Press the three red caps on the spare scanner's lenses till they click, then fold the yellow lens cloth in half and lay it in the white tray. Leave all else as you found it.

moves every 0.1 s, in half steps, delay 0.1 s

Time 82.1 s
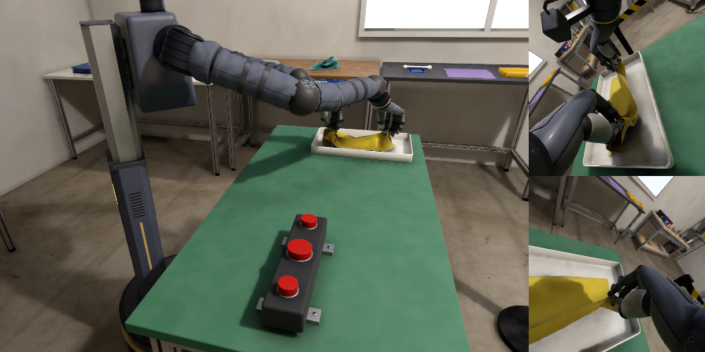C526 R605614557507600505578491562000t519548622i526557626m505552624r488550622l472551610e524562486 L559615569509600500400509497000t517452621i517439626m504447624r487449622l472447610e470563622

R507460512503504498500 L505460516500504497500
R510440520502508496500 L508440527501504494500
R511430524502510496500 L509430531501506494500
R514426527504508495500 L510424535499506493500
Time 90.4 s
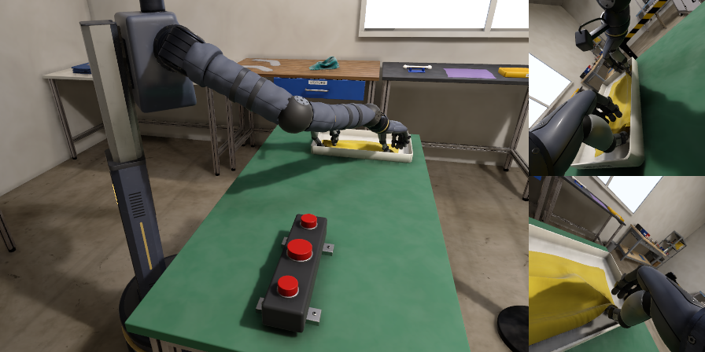C526 R608624547525595518577469556022t515528624i521565625m504565625r488566622l473568609e518570475 L555626562535593514406535502027t515475625i521433625m504433625r487433622l472431610e464577618

R503462498 L491460505e506482518
R503456498t500495500i500505500m500505500r500505500l500506500 L491452505t500504500i500496500m500496500r500496500l500496500e509476518
R503450498 L494444505
R503452498 L495448504
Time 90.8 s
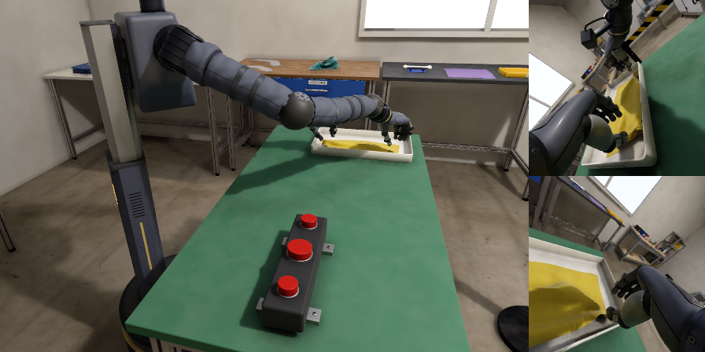C526 R609617547525595518577469556025t515527624i521567626m504567625r488568622l472569609e518567473 L553618562535593514406535502028t515474624i521432625m504432625r487432622l472430610e465573621

R503462500 L497458502t500501500
R502478499 L497474502
L500488503
hold
